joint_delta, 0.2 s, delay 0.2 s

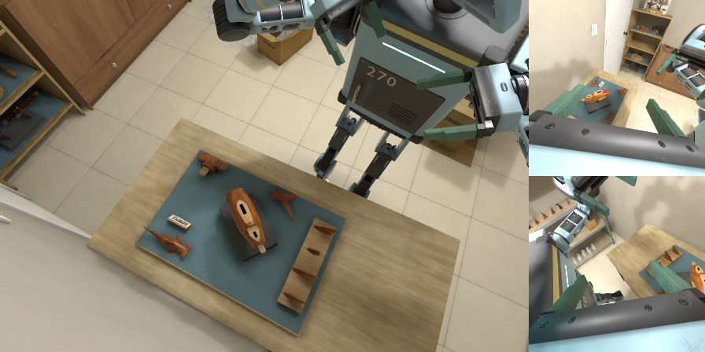R joints 97 43 -27 130 -66 84 26, 268 -98 570, 20 79 -58, 95 -29 -7, 110. L joints 95 40 -31 125 -89 77 22, 365 85 596, 45 -80 -40, -88 -46 -6, 110. Torso joints 506. Base. Camera 810 43 1030, -34 -24 -91, -59 81 0

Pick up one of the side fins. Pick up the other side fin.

R502499499499499500500500 L500500501499501500499500 B567462526
